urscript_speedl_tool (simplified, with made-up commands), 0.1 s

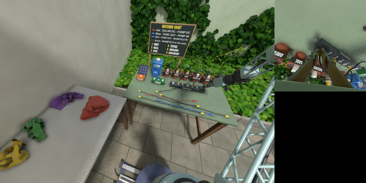R 752 707 739, -11 84 54, -98 0 -21, 14. Base. Camera 782, 0 73 69, 100 0 0

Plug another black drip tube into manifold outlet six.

speedl(in_tool([0.005, 0.000, 0.006, 0.00, 0.00, 0.00]), a=5)
rq_move(254)
set_base([0.000, 0.000, 0.00])
